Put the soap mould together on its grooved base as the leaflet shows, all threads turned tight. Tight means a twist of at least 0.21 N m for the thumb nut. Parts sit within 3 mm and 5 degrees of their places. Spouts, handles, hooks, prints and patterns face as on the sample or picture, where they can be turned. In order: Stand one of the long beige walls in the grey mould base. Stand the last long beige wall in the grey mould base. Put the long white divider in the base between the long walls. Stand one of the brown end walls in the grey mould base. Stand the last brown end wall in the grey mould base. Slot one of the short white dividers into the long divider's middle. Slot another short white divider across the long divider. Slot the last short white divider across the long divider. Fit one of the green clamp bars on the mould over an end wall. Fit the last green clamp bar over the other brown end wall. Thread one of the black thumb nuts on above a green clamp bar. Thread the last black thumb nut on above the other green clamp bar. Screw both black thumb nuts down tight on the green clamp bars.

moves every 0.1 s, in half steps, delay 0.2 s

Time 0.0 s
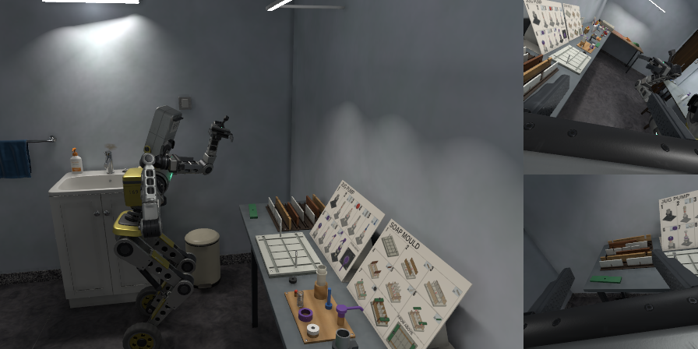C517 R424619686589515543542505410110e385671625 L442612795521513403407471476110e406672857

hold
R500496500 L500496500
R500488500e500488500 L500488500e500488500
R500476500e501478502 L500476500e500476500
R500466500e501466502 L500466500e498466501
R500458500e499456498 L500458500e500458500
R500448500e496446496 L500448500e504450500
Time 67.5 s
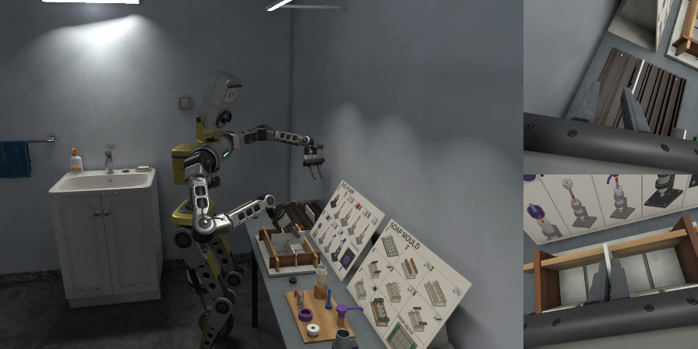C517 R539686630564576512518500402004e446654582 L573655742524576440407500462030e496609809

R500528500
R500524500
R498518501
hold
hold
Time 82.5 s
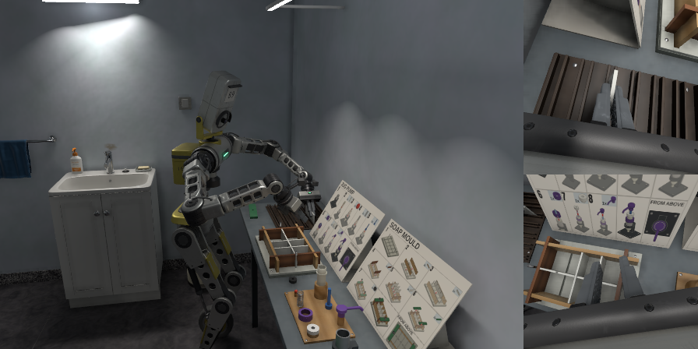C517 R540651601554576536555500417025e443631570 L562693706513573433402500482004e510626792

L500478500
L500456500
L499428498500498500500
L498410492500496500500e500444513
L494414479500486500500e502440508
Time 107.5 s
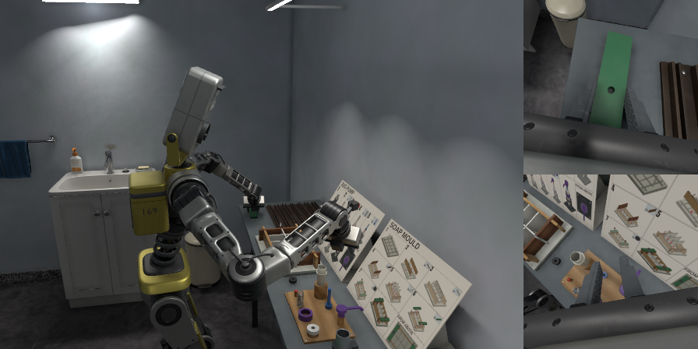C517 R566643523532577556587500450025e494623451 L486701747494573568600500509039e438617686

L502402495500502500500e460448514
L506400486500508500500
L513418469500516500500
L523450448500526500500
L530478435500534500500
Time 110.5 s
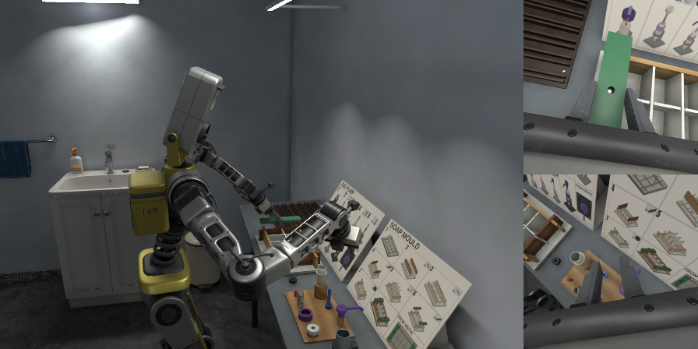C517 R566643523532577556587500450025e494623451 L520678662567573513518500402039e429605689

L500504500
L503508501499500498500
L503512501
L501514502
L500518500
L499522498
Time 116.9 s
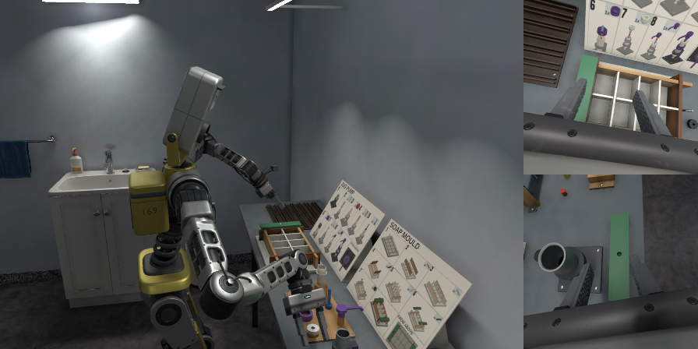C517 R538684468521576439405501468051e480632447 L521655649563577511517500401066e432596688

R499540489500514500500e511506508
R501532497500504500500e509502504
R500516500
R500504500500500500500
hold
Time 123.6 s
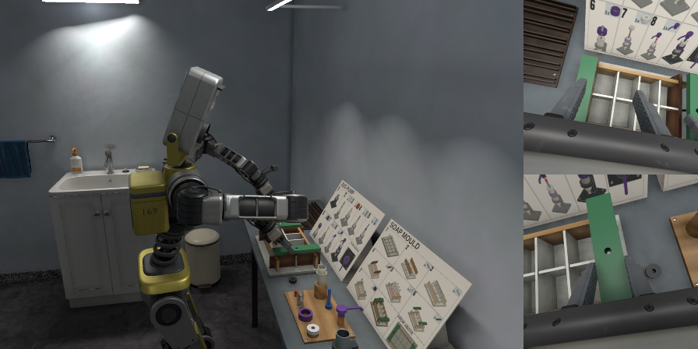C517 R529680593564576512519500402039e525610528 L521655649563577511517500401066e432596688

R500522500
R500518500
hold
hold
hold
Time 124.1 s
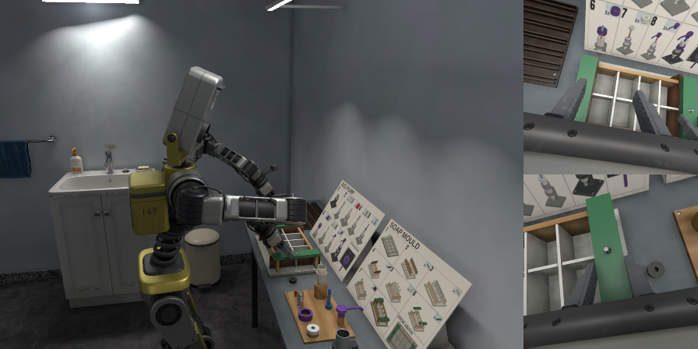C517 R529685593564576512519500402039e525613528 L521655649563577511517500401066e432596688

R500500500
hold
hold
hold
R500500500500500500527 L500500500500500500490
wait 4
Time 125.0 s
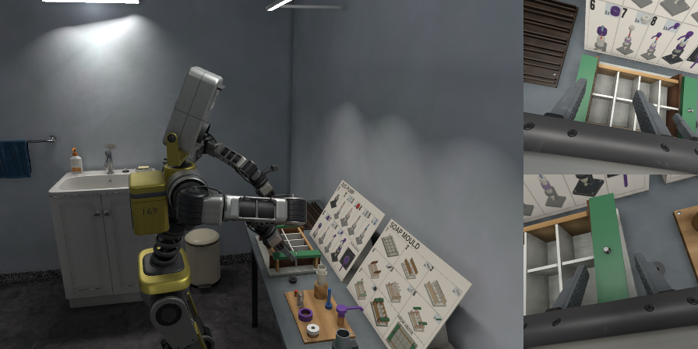C517 R529685593564576512519500402066e525613528 L521655649563577511517500401066e432596688

hold
R500494500 L500508500
R500474500 L500528500
R500450500498500501500 L501552497
R500422500 L501578493501498502500
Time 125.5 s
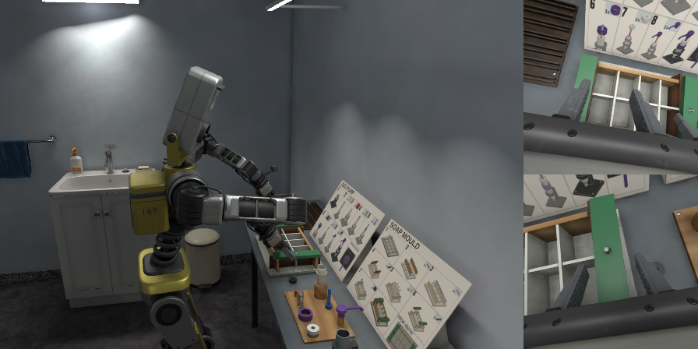C517 R529683593564576512519500402066e525612528 L521658649563577511517500401056e433597688

R504406489500502500500 L502586477499492507500e554532486
R513408464500504500500 L505570448496484513500e583522474
R524430436500508500500 L508544427494476519500e601514460
R533462414500510500500e508466413 L509520417494474523500e605508447
R537488401500510500500e501480401 L509506412494474523500e596504442
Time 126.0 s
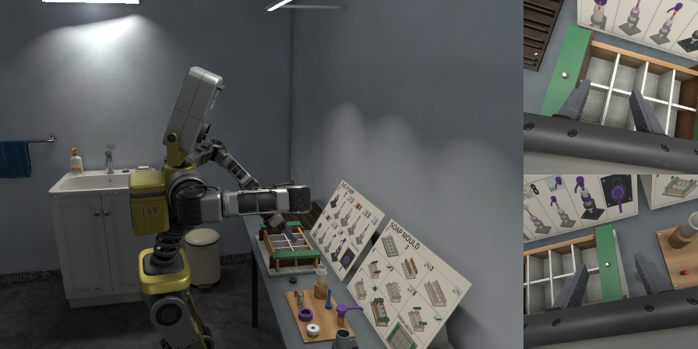C517 R531661586564576510516500401066e527599518 L522676639554583515528499404056e450604682

R540498397500512500500e494490395 L509502412491472522500e586506436
R540502397500512500500e486494393 L509502412488472522500e578508432
R540500397500512500500e477494393 L509502412488472522500e571510428
R537500396500512500500e468496393 L509502411488472520500e562514428
R537500396500510500500e459498397 L510500410487474518500e554516430
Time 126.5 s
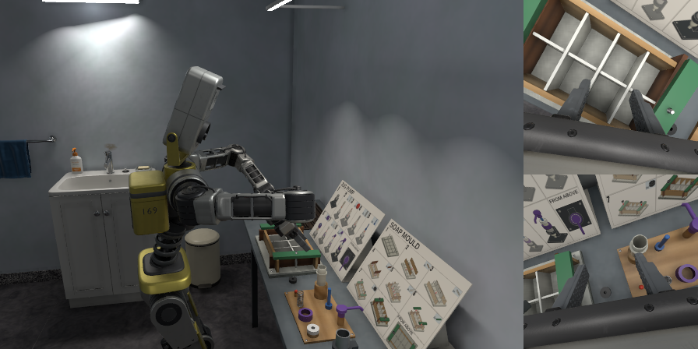C517 R541659561564576504507500400066e526596495 L525678617533592519550500413056e470605669

R538500398498510501500 L510502410485474519500e545518430
R538500398498512501500 L510502410484472517500
R538500398500512500500 L510502410484472517500
R536500399500512500500 L509508408481474516500
R533500410500510500500 L510522414482476513500
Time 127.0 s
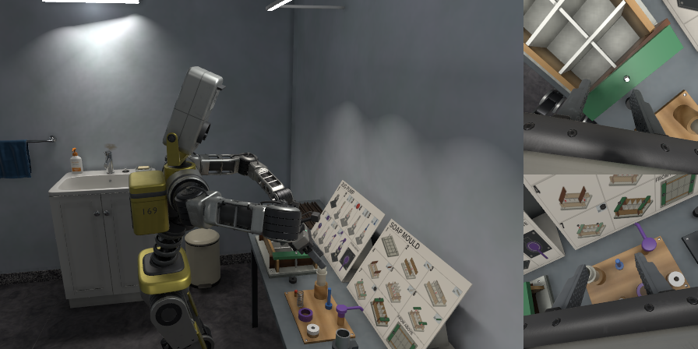C517 R551659532564577497496500400066e514596467 L527678593511599512571500430056e484610649

R525500434500508500500 L510552435487480509500
R515500459 L505568457489486505500
R507500483 L502560481495494503500
L500540496
L501520502
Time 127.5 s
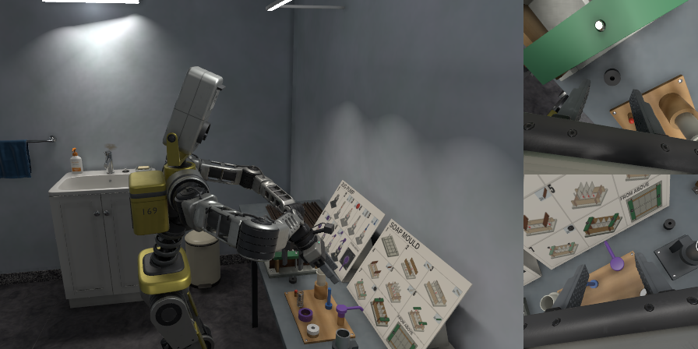C517 R558659514564577493489500401066e500599451 L529691574499600500583501444056e488621632

hold
hold
hold
L502522499
L502542499
L501546497
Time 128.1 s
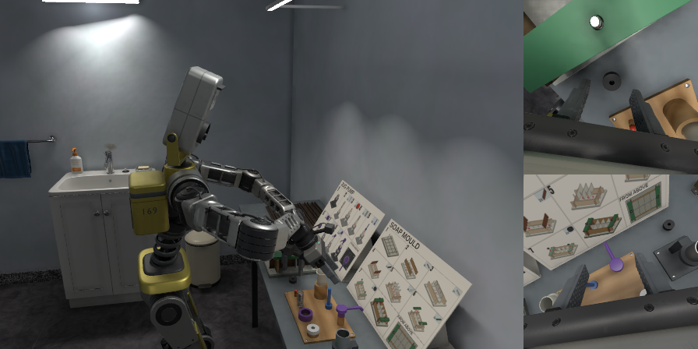C517 R558659514564577493489500401066e500599452 L529694575500600500583500444056e488623631

L502538499
L500522500
hold
hold
L500500500500500500460
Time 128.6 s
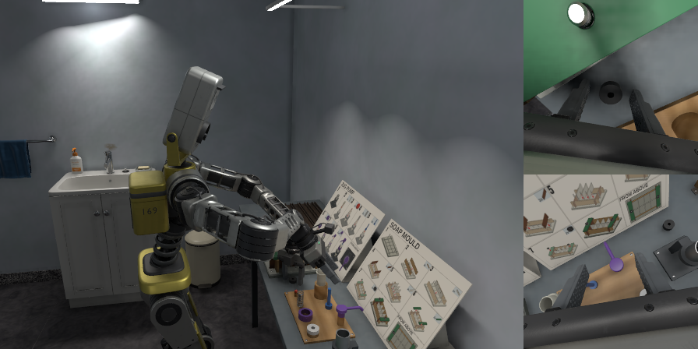C517 R558659514564577493489500401066e500599452 L530703574500600500583500444056e487627628

L500500500500500500460
L500500500500500500460
L500500500500500500490
L500500500500500500490
L500500500500500500490
L500496500
L500478500
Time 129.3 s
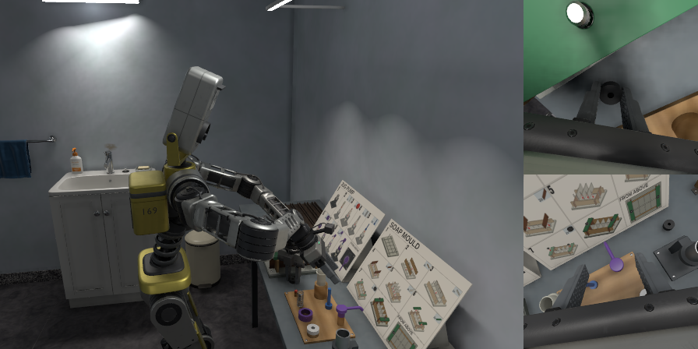C517 R558659514564577493489500401066e500599452 L530703574500600500583500444028e487627628

L500456500
L500428500
L499408503
L499400516500496500500
L497408533500492500500
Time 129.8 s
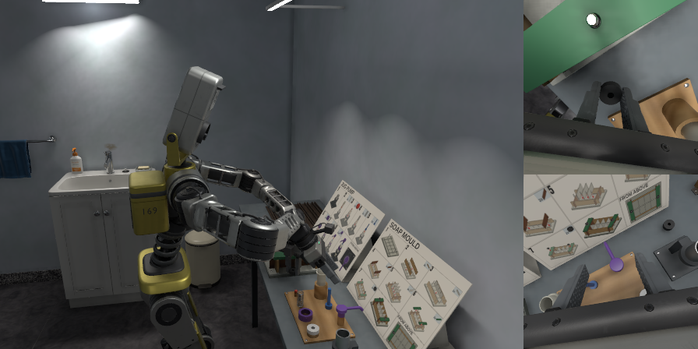C517 R558659514564577493489500401066e500599452 L530688574500600500583500444028e488620632

L493436562498484501500
L491466588499476503500
L490486604501474502500
L489496606500474500500
L489500606500474500500
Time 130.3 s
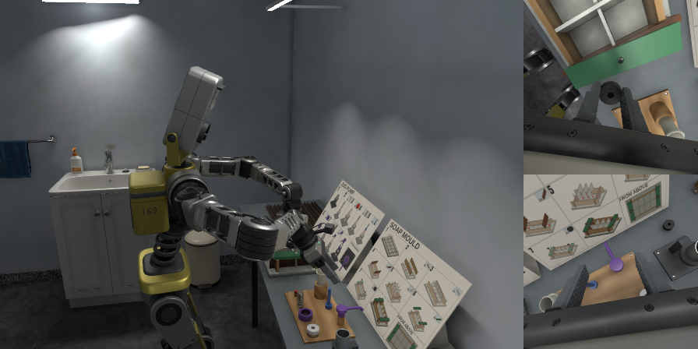C517 R558659514564577493489500401066e500599452 L528673593500600500591500458028e483612650

L488502605501472502500
L490502604501472502500
L491500606500474500500e448488557
L489500606500474500500
L489500606502474499500
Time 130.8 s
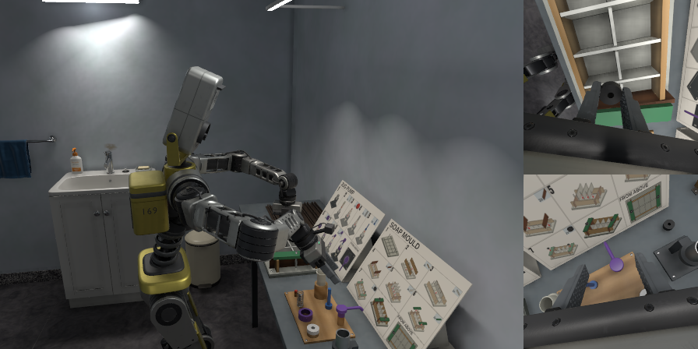C517 R558659514564577493489500401066e500599451 L525673622500600499599500483028e470610668

L490502604502472499500
L490500604500472500500
L490502604501474502500
L489506598501476502500
L492518573500482500500
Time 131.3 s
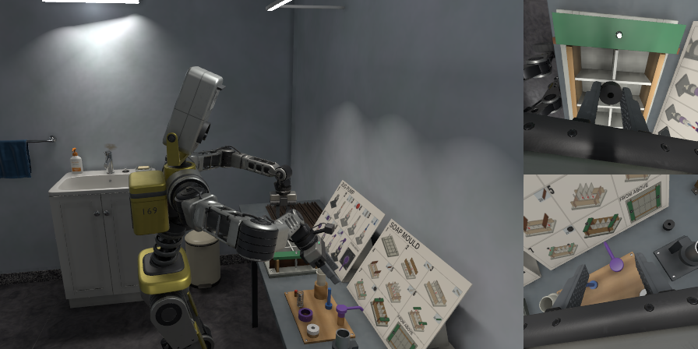C517 R558659514564577493489500401066e500599452 L522673651500600500600500509028e456609679

L497528547500488500500
L497528521
L499518507502498499500
L500508500
hold
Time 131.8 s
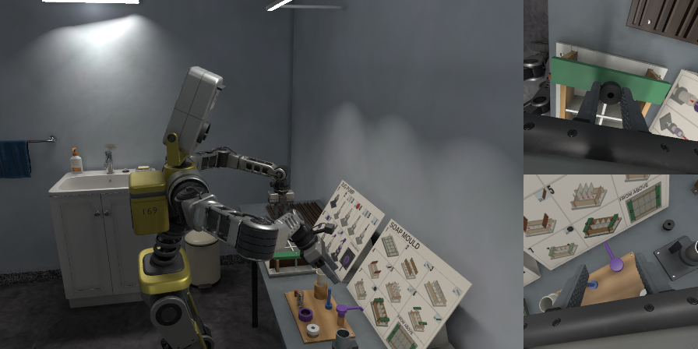C517 R558659514564577493489500401066e500599452 L520679663500600500598500519028e452611681

hold
L500500500
L500502500
L502506499
L504510498
L502514499
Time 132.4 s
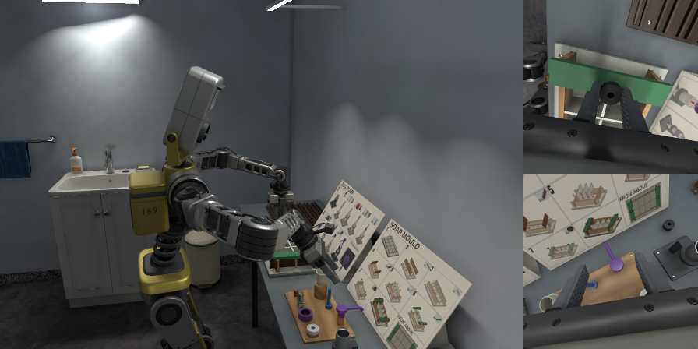C517 R558659514564577493489500401066e500599452 L521679663500600500598500519028e452612681

L500514500
L500508500
hold
hold
R505506493500494504490
R512512483500488509500
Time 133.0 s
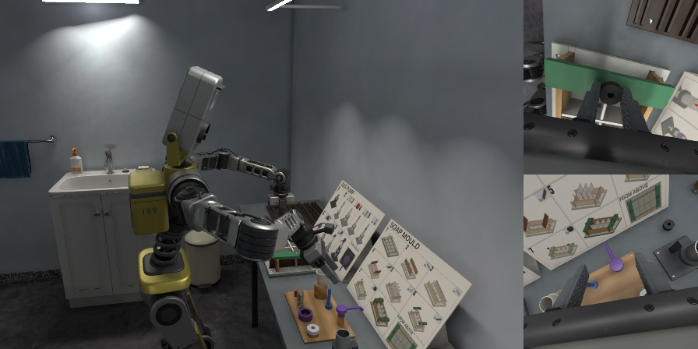C517 R558659514564577493489500401066e500599452 L521682662500600500598500519028e453613680

R518516473500480513500
R521522467499474516500
R523524461500470518500
R524524459498470519500
R524524459497470520500
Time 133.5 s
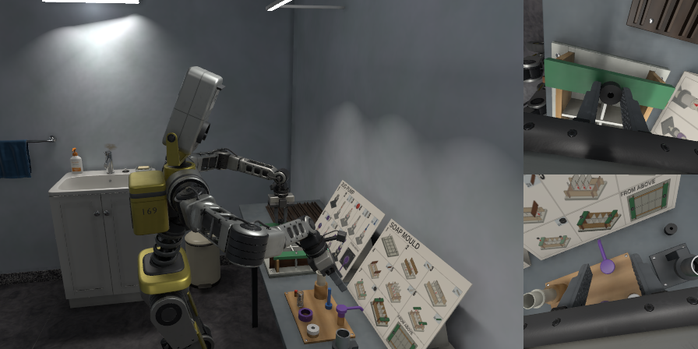C517 R562664507555583503506500400056e494600447 L521682662500600500598500519028e452613680

R524524459497468520500
R522524460496468518500
R522524460493468517500e517492512
R523524457491468518500e525490519
R522526455491470518500
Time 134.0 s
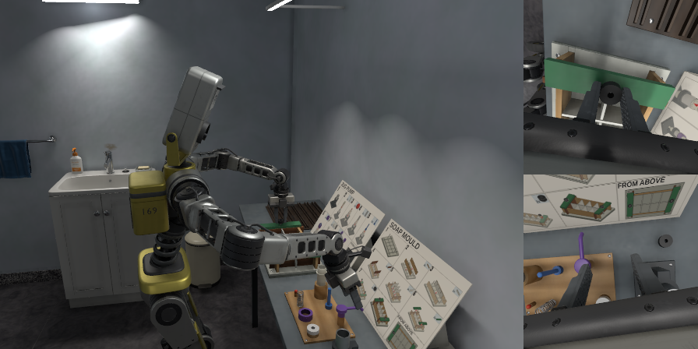C517 R568670496537592514534500406056e492601446 L521682662500600500598500519028e452613680

R522524455488470517500
R523524457488468517500
R523524457488468515500
R524524454488470515500
R523524452487470513500
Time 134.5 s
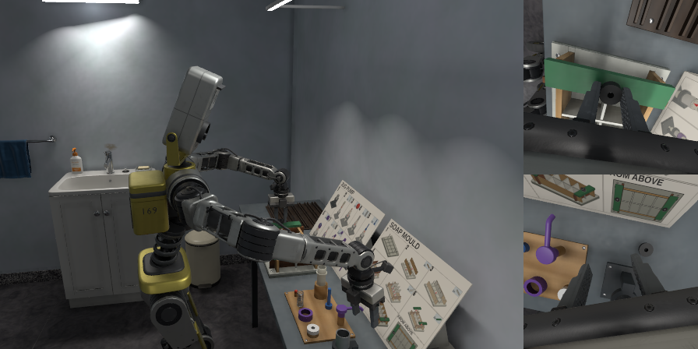C517 R575677483517598513560500420056e500600452 L521682662500600500598500519028e453613680

R523526452484470513500
R524538454486470512500
R522550460487474509500
R513552473489484505500
R505542488
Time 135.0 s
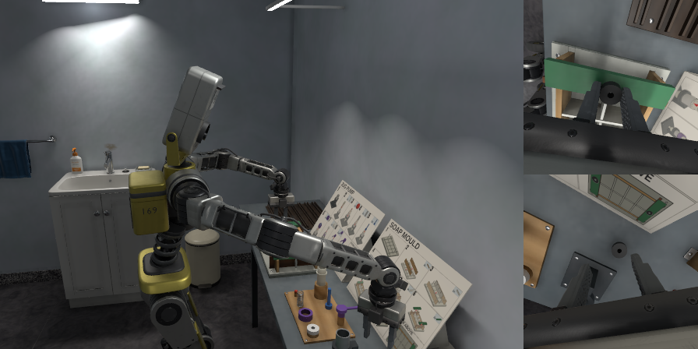C517 R581687470501600502581500441056e514606466 L521682662500600500598500519028e453613680

R503522496
R502506499500500500500
hold
hold
R503524501
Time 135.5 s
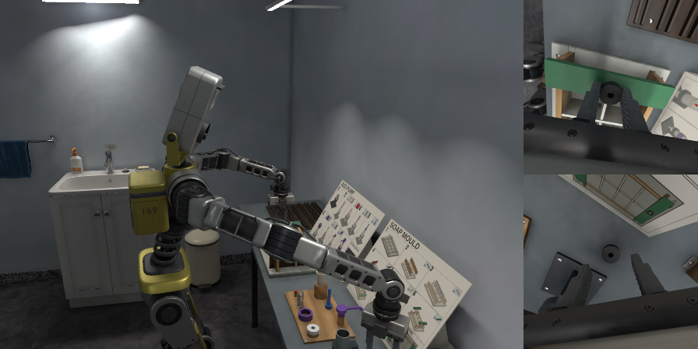C517 R582693468500600500583500444056e516610470 L521682662500600500598500519028e453613680

R503546501
R504548503
R503538501
R501522502
R500508500
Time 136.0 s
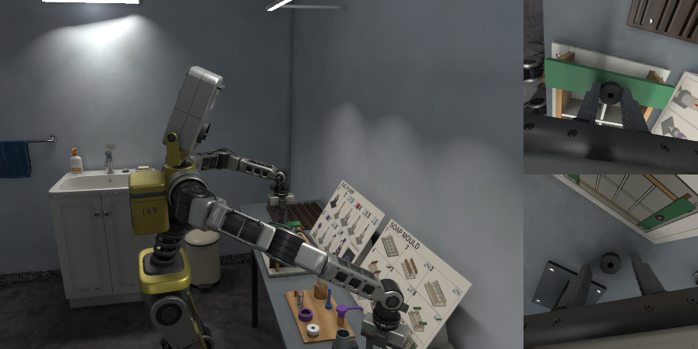C517 R582702469500600500583500444056e517617475 L521682662500600500598500519028e453613680

hold
hold
R500500500500500500460
R500500500500500500460
R500500500500500500460
R501500502500500500471
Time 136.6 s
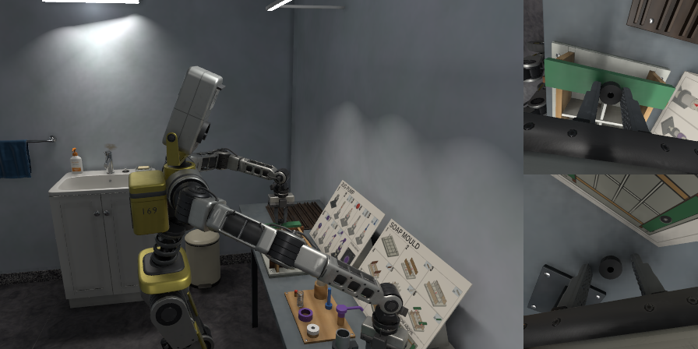C517 R582703469500600500583500444029e517617475 L521682662500600500598500519028e453613680

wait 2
R500496500
R500478500
R502454499
R500426500
R497406504e484432463
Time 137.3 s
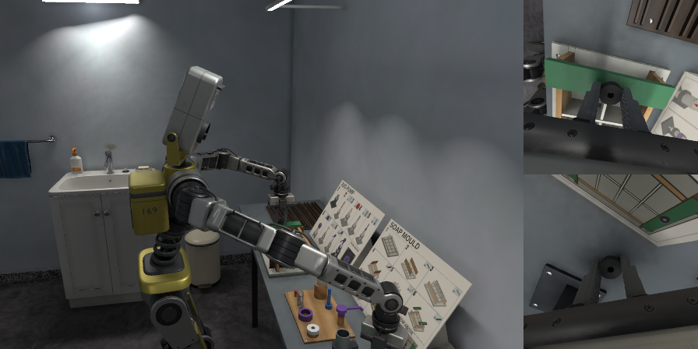C517 R582700469500600500583500444029e517614473 L521682662500600500598500519028e453613680

R491400513500494500500e477432460
R479408529501488502500
R462436553501480502500
R447468576500472500500
R439488587498468501500
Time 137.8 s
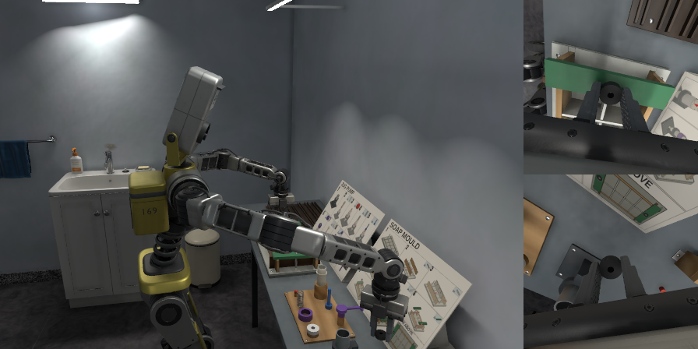C517 R579675473500600500586500449029e510598462 L521682662500600500598500519028e453613680

R438498590501466502500
R438500590501466502500
R438500590501466502500e501492502
R438500590501466502500e506488508
R436502591501466502500e511490512
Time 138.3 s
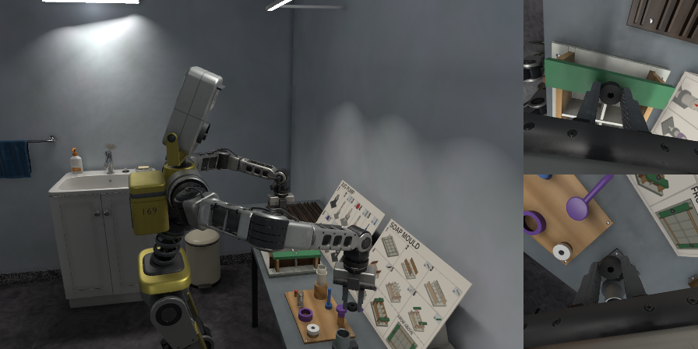C517 R563673497501600500597499477029e506596458 L521682662500600500598500519028e453613680

R438502590500466500500e516490519
R440500591500466500500
R446500592501466502500
R450502597501466502500
R458502599501464502500
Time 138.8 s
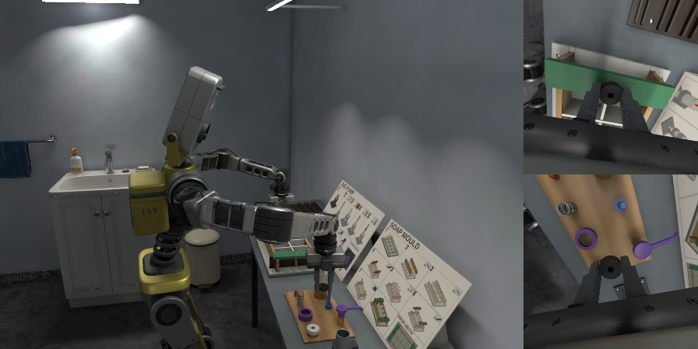C517 R547673519501600499600499507029e510593462 L521682662500600500598500519028e453613680

R466500602500464500500e543490577
R475500607500464500500e542490588
R485498608503464501500e537496591
R490500608503462501500e531502596
R494500608500462500500
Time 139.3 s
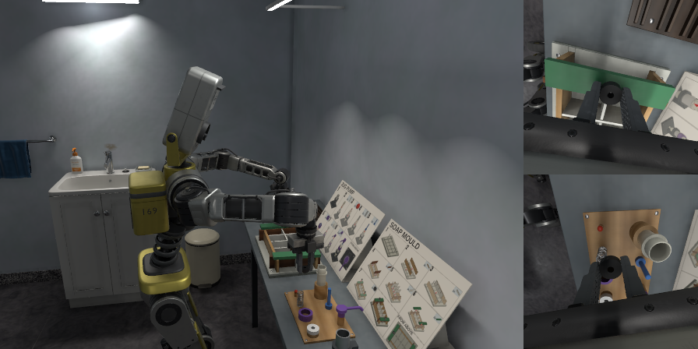C517 R536673550500600499590500543029e523591487 L521682662499600500598501519028e453613680

R496500607500464500500
R498500606502464499500
R498502606502464499500
R497506600500466500500
R497518578500474500500
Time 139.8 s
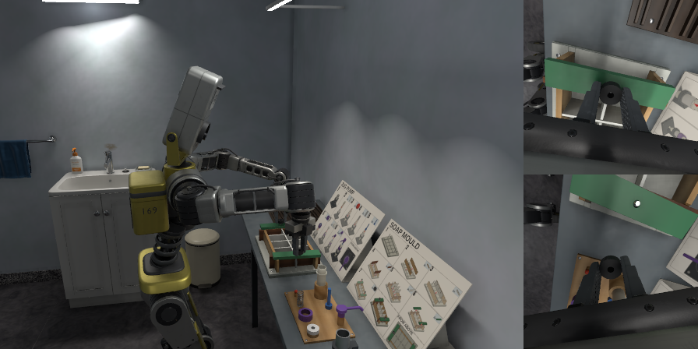C517 R535673576500600500572500569029e527594509 L521682662499600500598501519028e453613680

R498528550502484499500
R500528522
R501520506500498500500
R503510501
R502504499
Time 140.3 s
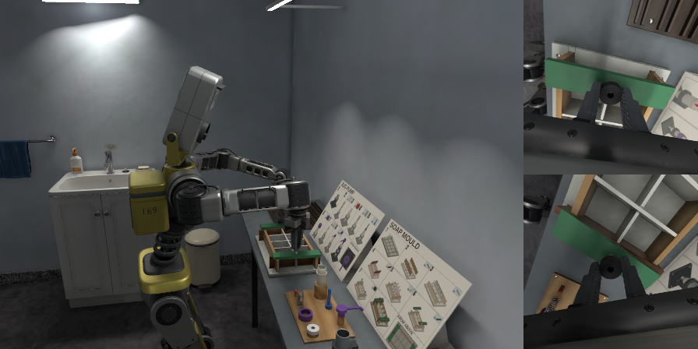C517 R534678594500600500557500582029e526600527 L521682662499600500598501519028e453613680

hold
hold
R500502500
R497506499502500499500
R497510499
R500512500
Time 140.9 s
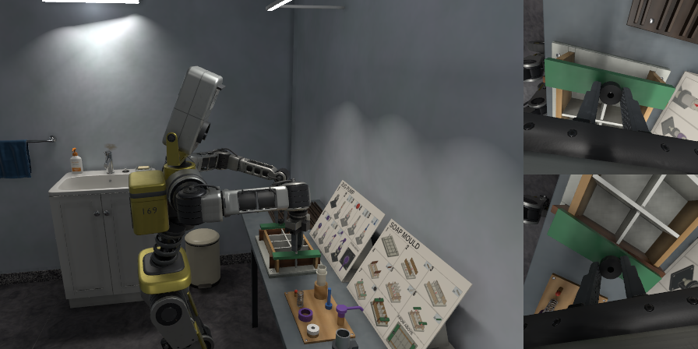C517 R534680594500600500556500583029e526601526 L521682662499600500598501519028e453613680

R500512500
R500510500
hold
R500504500
hold
